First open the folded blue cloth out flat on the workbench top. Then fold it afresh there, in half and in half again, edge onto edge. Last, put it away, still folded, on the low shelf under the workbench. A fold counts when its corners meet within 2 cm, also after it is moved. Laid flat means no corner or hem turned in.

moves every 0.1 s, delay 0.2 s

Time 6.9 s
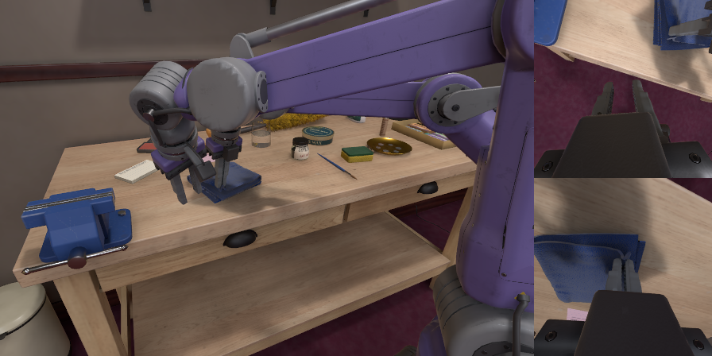C529 R471599419484597518423500436003e580532379 L463581376494590543568472568026e562498318

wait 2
R502497501
R504492503
R510486507498503501500 L501502505499500501500
R517481512495507503500 L502505513498500502500
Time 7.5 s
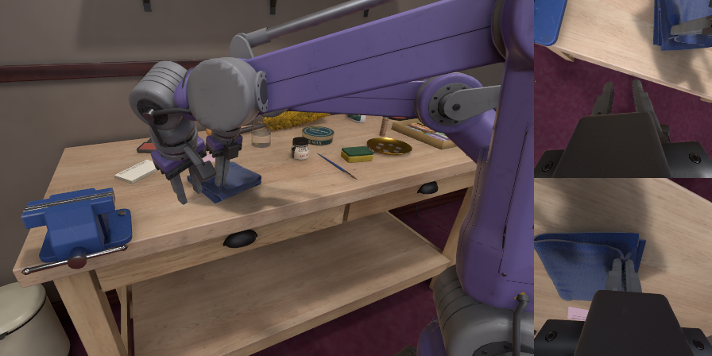C529 R471598419484597518423500436003e581532379 L463581376494590543568472568026e562498318

R524480516490513505500 L504509524496500504500
R529482518486519508500 L506513534495500505500
R529485519484523509500 L508516539494499506500
R527489517484524507500 L511516538494499506500
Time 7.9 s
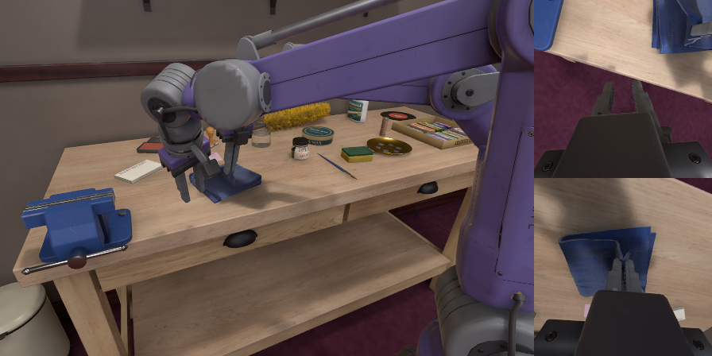C529 R478590424482598512417492445003e587525381 L463583381491591540569477569026e561498318

R522493515484523505500 L514514536495499505500
R517497513485523503500 L516513534495499505500
R514499512486523501500 L517513533495500505500
R514500511487522501500 L517513532496500504500
